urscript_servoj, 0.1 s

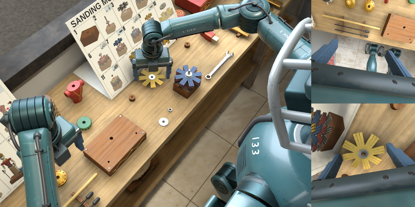R joints 91 24 -104 71 -84 78 -89, 559 -137 23, 0 0 -100, -70 -71 0, 102. L joints 111 60 -86 95 103 -111 38, 442 332 254, 0 0 -100, 0 -100 0, 110. Torso joints 254. Base. Camera 93 438 952, 34 -44 -83, -77 -63 2
servoj([1.5963, 0.4108, -1.8128, 1.2330, -1.4722, 1.3630, -1.5504]) # right
rq_move(18) # right
servoj([1.9346, 1.0512, -1.5036, 1.6652, 1.7982, -1.9312, 0.6622]) # left
rq_move(0) # left
set_torso([0.254])
set_base([0.000, 0.000, 0.0000])

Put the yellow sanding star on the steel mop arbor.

servoj([1.5983, 0.4112, -1.8125, 1.2371, -1.4716, 1.3643, -1.5470]) # right
rq_move(57) # right
set_base([0.000, 0.000, -0.0002])
